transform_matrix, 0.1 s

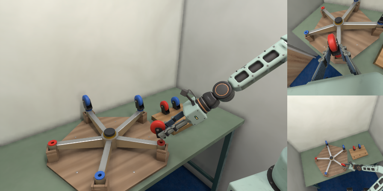R 426 199 160, 29 68 -68, 92 -40 -1, 33. Base. Camera -143 488 647, 84 -29 -46, -32 -95 1
matrix: 0.276 0.916 0.290 0.426 0.619 -0.400 0.676 0.199 0.735 -0.007 -0.678 0.160; gripper: 0.033
base: 0.000 0.000 0.000

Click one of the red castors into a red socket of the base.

matrix: 0.275 0.917 0.289 0.425 0.621 -0.399 0.674 0.198 0.734 -0.006 -0.679 0.149; gripper: 0.000
